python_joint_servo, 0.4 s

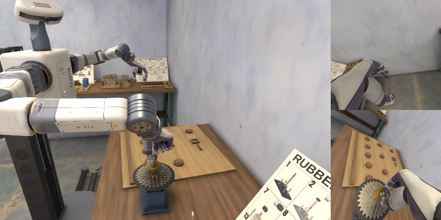R joints 92 75 -94 78 125 -72 -67, 526 -449 163, -1 0 -100, 43 90 0, 5, tips 14 32 124, 16 59 125, 7 43 72, -10 40 64, -21 39 57. L joints 84 79 -70 129 61 -93 77, 467 362 236, 1 -1 -100, -86 -50 0, 55, tips 15 -12 124, 24 -82 125, 7 -82 125, -10 -40 66, -21 -39 59. Torso joints 686. Base. Camera 513 -963 526, 9 93 -36, 100 -9 0
right.servo_j([1.603, 1.313, -1.638, 1.369, 2.180, -1.260, -1.173])
right.gripper.move(0.005)
right.move_thumb(0.014, 0.032, 0.124)
right.move_index(0.016, 0.059, 0.125)
right.move_middle(0.007, 0.043, 0.072)
right.move_ring(-0.010, 0.040, 0.064)
right.move_little(-0.021, 0.039, 0.057)
left.servo_j([1.461, 1.375, -1.220, 2.258, 1.068, -1.629, 1.337])
left.gripper.move(0.055)
left.move_thumb(0.015, -0.012, 0.124)
left.move_index(0.024, -0.082, 0.125)
left.move_middle(0.007, -0.082, 0.125)
left.move_ring(-0.010, -0.040, 0.066)
left.move_little(-0.021, -0.039, 0.059)
torso.move(0.686)
base.move(0.000, 0.000, 0.000)

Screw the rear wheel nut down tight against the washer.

right.servo_j([1.620, 1.481, -1.648, 1.734, 1.651, -0.904, -0.126])
right.gripper.move(0.000)
right.move_thumb(0.016, 0.044, 0.121)
right.move_index(0.017, 0.049, 0.122)
right.move_middle(0.007, 0.043, 0.068)
right.move_ring(-0.010, 0.040, 0.060)
right.move_little(-0.020, 0.039, 0.055)
left.servo_j([1.462, 1.373, -1.221, 2.256, 1.068, -1.630, 1.337])
left.gripper.move(0.056)
left.move_little(-0.021, -0.040, 0.059)
